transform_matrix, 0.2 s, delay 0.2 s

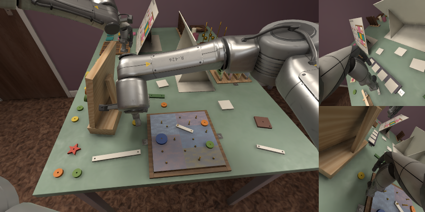R 491 179 56, 0 -1 -100, 98 22 0, 23, tips 15 23 122, 17 77 123, 7 47 80, -11 44 71. L 780 313 184, -1 -1 -100, -100 -1 1, 23, tips 15 -23 122, 17 -77 123, 7 -47 80, -11 -43 71. Base. Head 12 46. Camera 135 20 514, 68 15 -72, 21 -98 0
right matrix: -0.215 0.977 -0.001 0.491 0.976 0.215 -0.014 0.179 -0.014 -0.004 -1.000 0.056; gripper: 0.023; thumb: 0.015 0.023 0.122; index: 0.017 0.077 0.123; middle: 0.007 0.047 0.080; ring: -0.011 0.044 0.071
left matrix: 0.014 -1.000 -0.009 0.780 -1.000 -0.014 -0.005 0.313 0.005 0.009 -1.000 0.184; gripper: 0.023; thumb: 0.015 -0.023 0.122; index: 0.017 -0.077 0.123; middle: 0.007 -0.047 0.080; ring: -0.011 -0.043 0.071
base: 0.000 0.000 0.000
head: 0.217 0.801

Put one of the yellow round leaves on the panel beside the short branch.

right matrix: -0.256 0.967 0.005 0.496 0.967 0.256 -0.001 0.205 -0.003 0.004 -1.000 0.035
left matrix: 0.009 -1.000 -0.003 0.814 -1.000 -0.009 0.002 0.404 -0.002 0.003 -1.000 0.152; gripper: 0.022
